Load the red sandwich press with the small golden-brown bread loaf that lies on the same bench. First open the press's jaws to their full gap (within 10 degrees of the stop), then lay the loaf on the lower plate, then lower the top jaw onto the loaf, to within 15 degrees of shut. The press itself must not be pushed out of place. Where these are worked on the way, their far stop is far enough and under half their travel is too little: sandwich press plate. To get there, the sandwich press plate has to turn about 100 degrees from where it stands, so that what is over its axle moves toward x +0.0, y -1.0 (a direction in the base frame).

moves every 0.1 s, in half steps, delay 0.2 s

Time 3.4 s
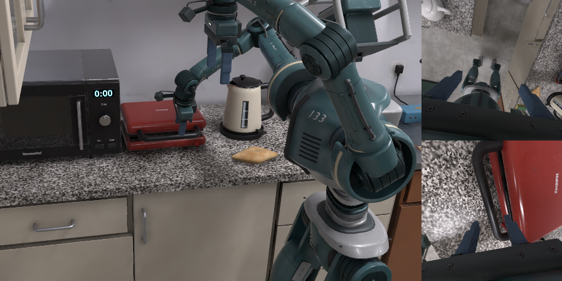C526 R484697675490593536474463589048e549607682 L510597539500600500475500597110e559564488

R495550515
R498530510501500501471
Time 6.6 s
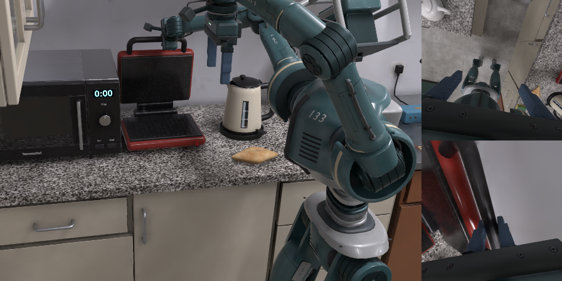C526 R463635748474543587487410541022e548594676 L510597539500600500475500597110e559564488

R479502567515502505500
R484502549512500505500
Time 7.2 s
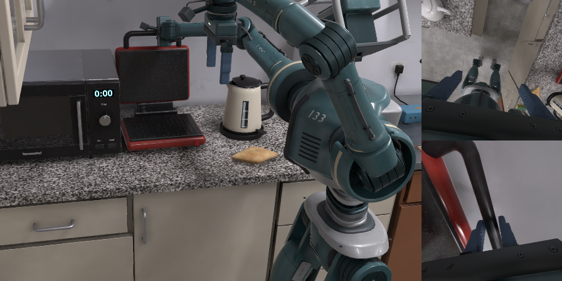C526 R457635768472528592491404527032e534607676 L510597539500600500475500597110e559564488

hold
hold
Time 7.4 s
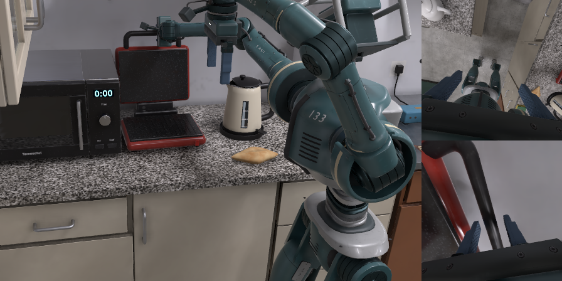C526 R457635768472528592492404527046e534607676 L510597539500600500475500597110e559564488

hold
hold
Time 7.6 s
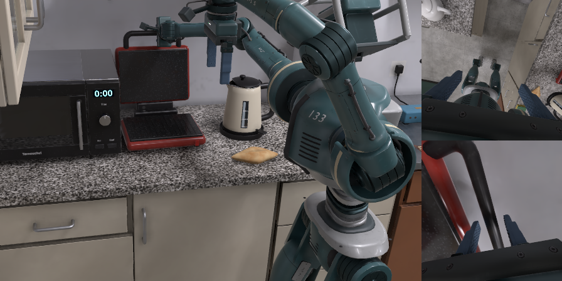C526 R457635768472528592492404527046e534607676 L510597539500600500475500597110e559564488

R507492475
R515486447
R527484422496502498500e550436496
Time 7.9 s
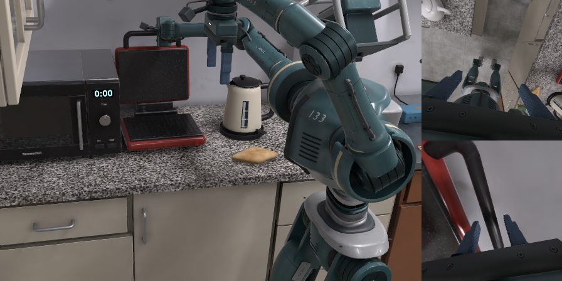C526 R457635767473529592492404527046e536606676 L510597539500600500475500597110e559564488

R543490406489504494507e555426486
R559502397479504489500e563430487
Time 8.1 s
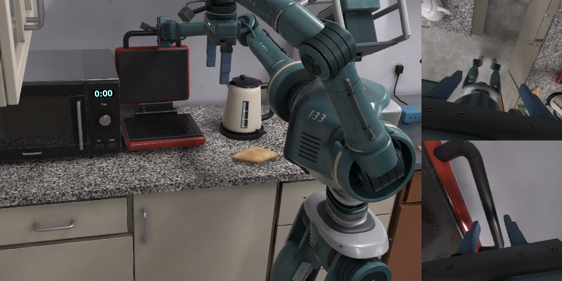C526 R458634762472529592492404527046e539603677 L510597539500600500475500597110e559564488

R569516399474506486512e562442485
R577528403470508484500e558450484
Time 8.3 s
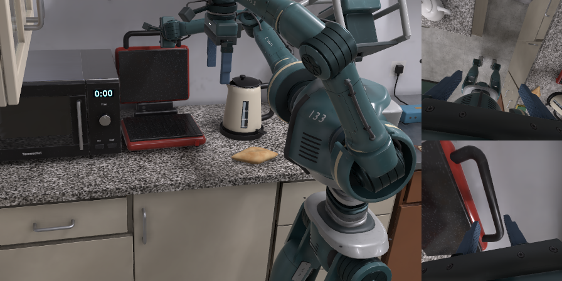C526 R463632752474532591491405531049e545595675 L510597539500600500475500597110e559565488

R579536406466508482509
R582542412464506481500
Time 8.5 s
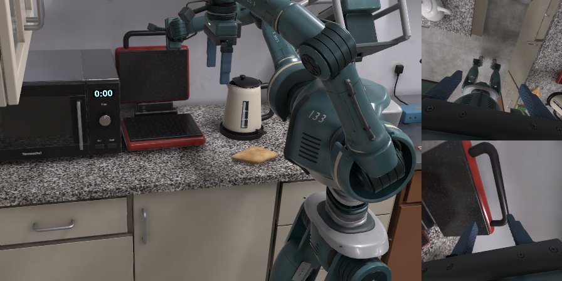C526 R470634741477542588487409540062e552588674 L510597539500600500475500597110e559565488

R587548415462506481510
R590552421460508479500
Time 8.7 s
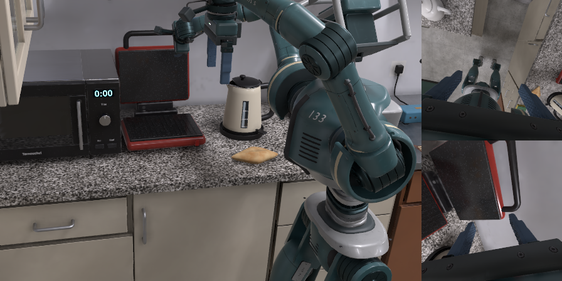C526 R479638731482553583483416551070e558584672 L510597539500600500475500597110e559565488

R593556424460508479510
R594558425459506480500e559512509
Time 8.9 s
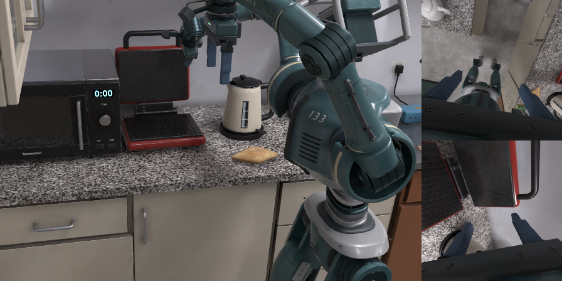C526 R488643721488565575479425562079e565581671 L510597539500600500475500597110e559565488

R592556426459506480509e561522515
R591558428459506480500
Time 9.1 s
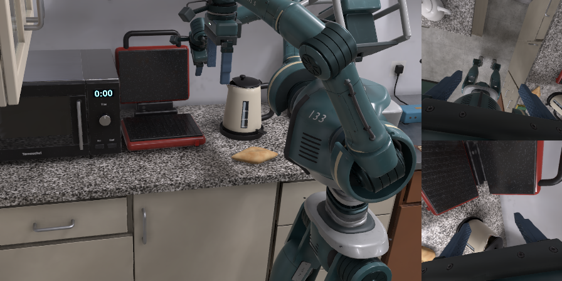C526 R501650711497579562475440576089e575581672 L510597539500600500475500597110e559565488

R589558429460506482509
R589562429461506483500
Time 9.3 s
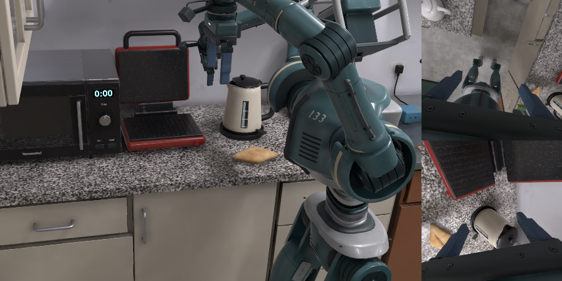C526 R511657703504587549473454585098e581583673 L510597539500600500475500597110e559564488

R588568433464506484503
R580576440467506487500
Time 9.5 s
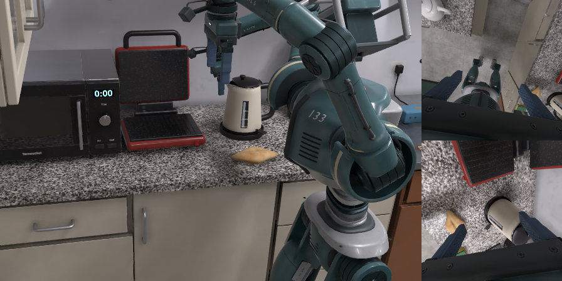C526 R521663695511593536473468591107e586584672 L510597539500600500475500597110e559564488

R571584445470504487500
R558590454475504490500
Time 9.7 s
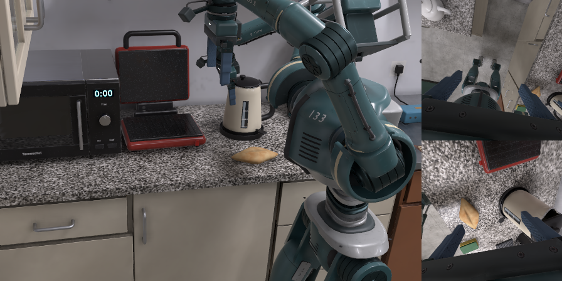C526 R529669690515595526473479594110e588585672 L510597539500600500475500597110e559564488

R546592465483502493500
R530578479492502497500
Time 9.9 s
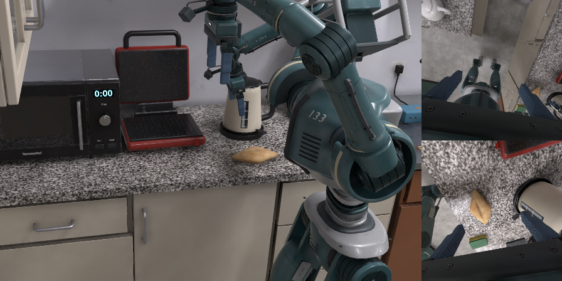C526 R537678684520597514474491596110e590587673 L510597539500600500475500597110e559564488

R515558490
R507530496
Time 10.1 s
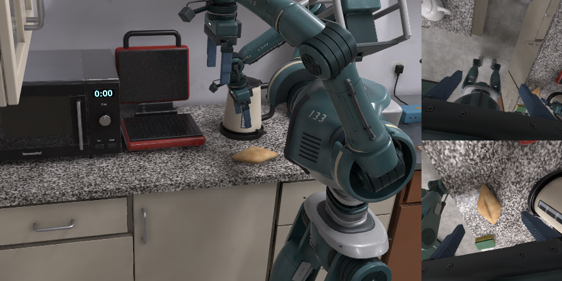C526 R543691679523597507475499597110e587590676 L510597539500600500475500597110e559564488

hold
hold
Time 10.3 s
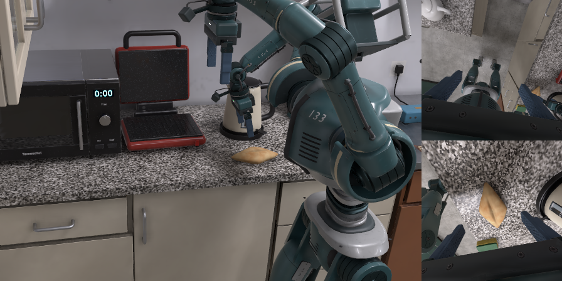C526 R544696678523597506476500597110e586591677 L510597539500600500475500597110e559564488

hold
R511526504e498512507
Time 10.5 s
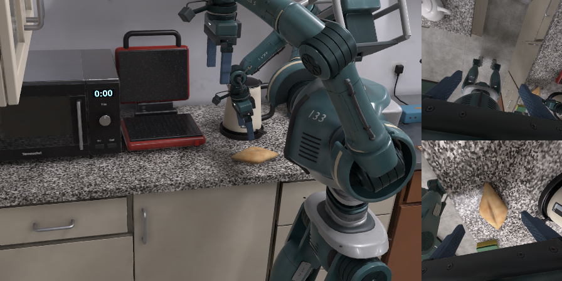C526 R545697678523597506476500597110e586591677 L510597539500600500475500597110e559564488

R525554507
R535572509
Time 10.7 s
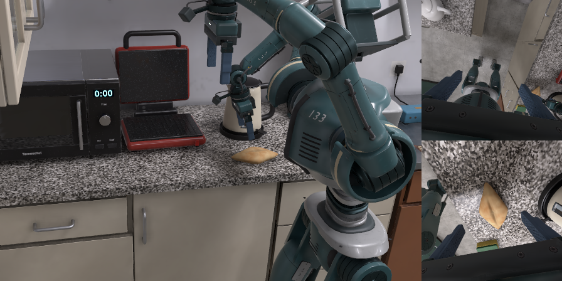C526 R545697678523597506476500597110e586591677 L510597539500600500475500597110e559564488

R538578509
R529576509
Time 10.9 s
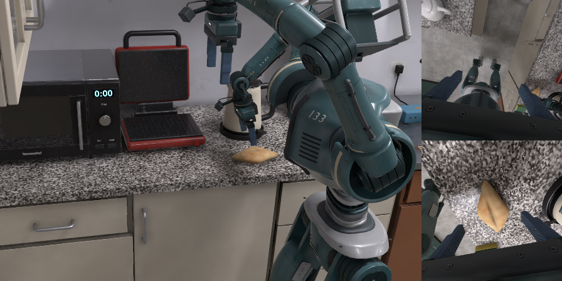C526 R548704679523597506476500597110e585593678 L510597539500600500475500597110e559565488

R519566507
R511546504
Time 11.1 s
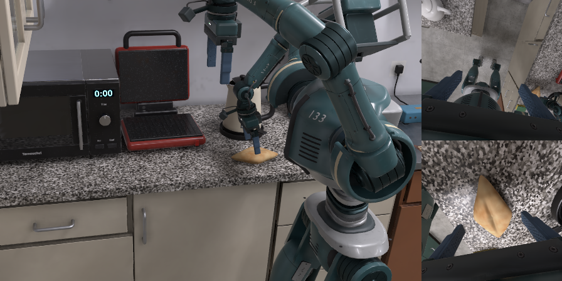C526 R552713680523597506476500597110e581596681 L510597539500600500475500597110e559565488

R507528502501500499462
R503514500
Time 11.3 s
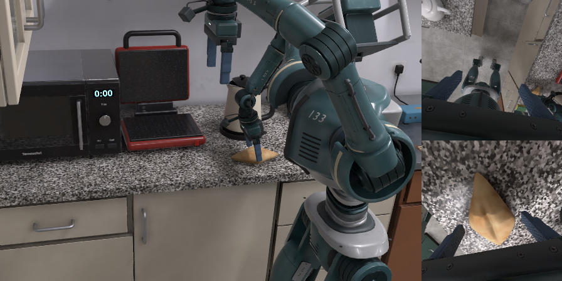C526 R554720680523597505476500597110e577600683 L510597539500600500475500597110e559565488

R501506499
R500502500
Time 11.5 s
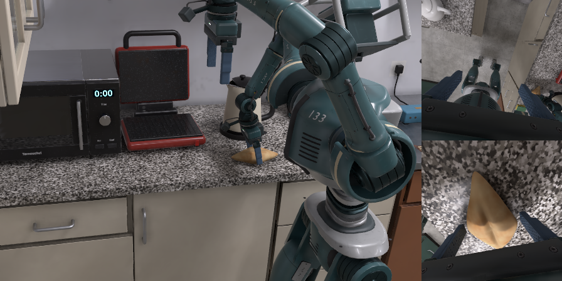C526 R555723680524597506476500597100e575602684 L510597539500600500475500597110e559565488

hold
hold
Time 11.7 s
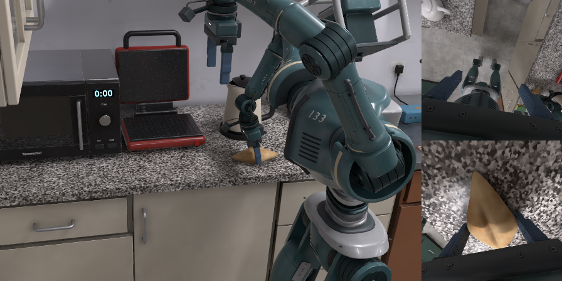C526 R555723680524597506476500597082e575603684 L510597539500600500475500597110e559565488

hold
R500480500e519488494
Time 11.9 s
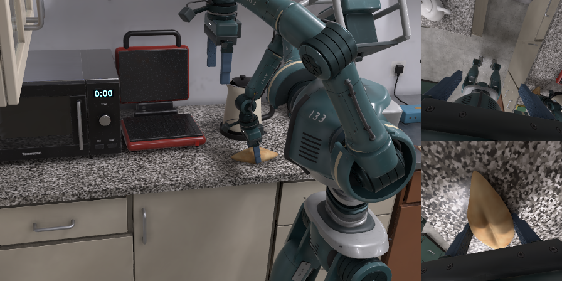C526 R555723680524597506476500597072e575603684 L510597539500600500475500597110e559565488

R500458500e533472486
R501438499
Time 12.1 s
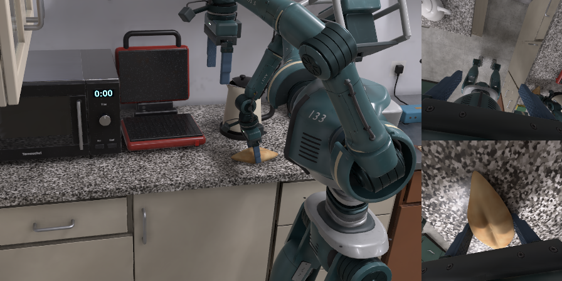C526 R555723680524597506476500597072e575603684 L510597539500600500475500597110e559565488

R501426499
R500430500
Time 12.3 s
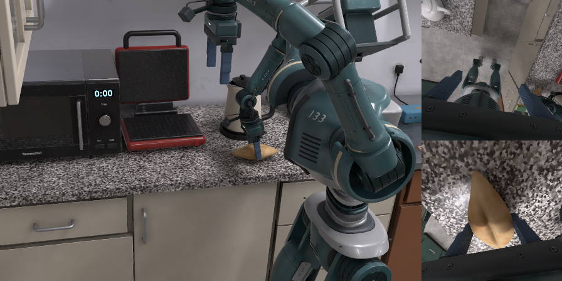C526 R555717680524597506476500597072e578600683 L510597539500600500475500597110e559565488

R500446500499500501500
R500470500
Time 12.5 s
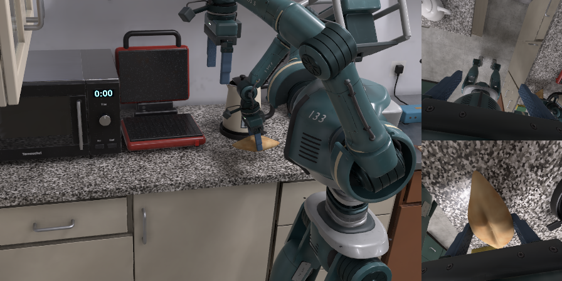C526 R555708680524597506476499597072e583594679 L510597539500600500475500597110e559565488

hold
R500500500
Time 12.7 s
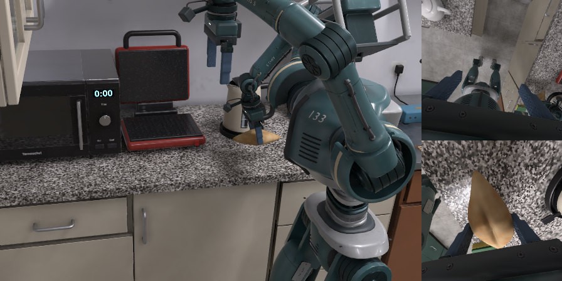C526 R555703680523597506476500597072e587590676 L510597539500600500475500597110e559565488

hold
R496496501
R477482507500498500500
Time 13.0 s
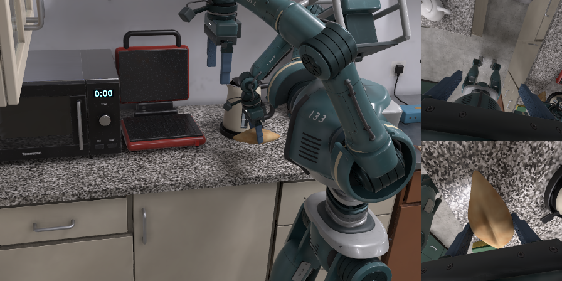C526 R555703680523597506476500597072e587590676 L510597539500600500475500597110e559565488

R455468516500494500500
R426460525500492500500
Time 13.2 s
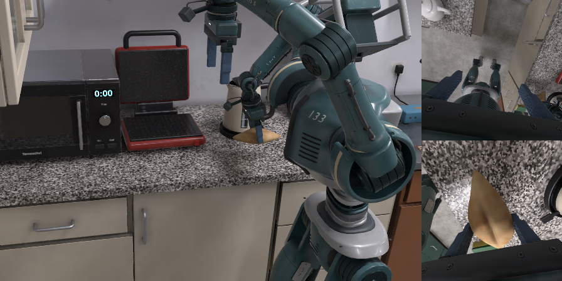C526 R554702681523597506475500597072e587590676 L510597539500600500475500597110e559565488

R402460531500490500500e467528524
R387470536500490500500
